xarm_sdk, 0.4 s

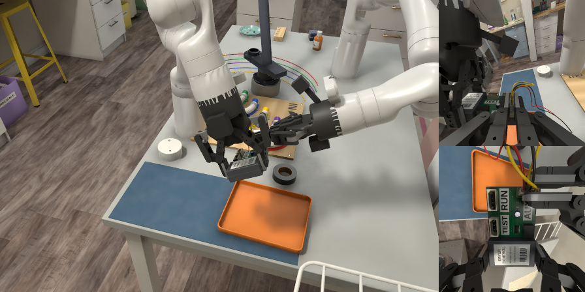R 446 -411 204, 47 14 -87, 56 72 41, 64. L 403 -331 210, -56 -72 -41, -67 68 -30, 6. Camera 836 -709 670, -64 40 -65, 53 85 0
right.set_servo_cartesian([445.9, -411.3, 204.5, 154.7, 15.2, 135.3])
right.set_gripper_position(641)
left.set_servo_cartesian([402.8, -331.1, 209.7, -144.0, -59.6, -167.6])
left.set_gripper_position(58)

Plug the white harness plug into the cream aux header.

right.set_servo_cartesian([446.3, -411.7, 204.6, 154.7, 15.4, 135.2])
right.set_gripper_position(543)
left.set_servo_cartesian([402.0, -332.0, 212.1, -143.9, -59.6, -167.8])
left.set_gripper_position(229)
